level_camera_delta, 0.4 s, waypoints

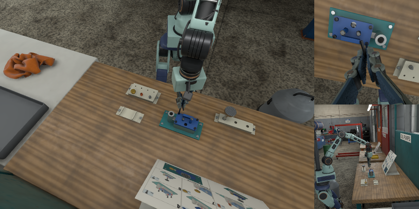R 103 533 329, 1 100 -1, -99 1 -12, 4. Base. Camera 681, 1 85 52, 100 -1 0

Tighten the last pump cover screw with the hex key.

R499496499500424501496
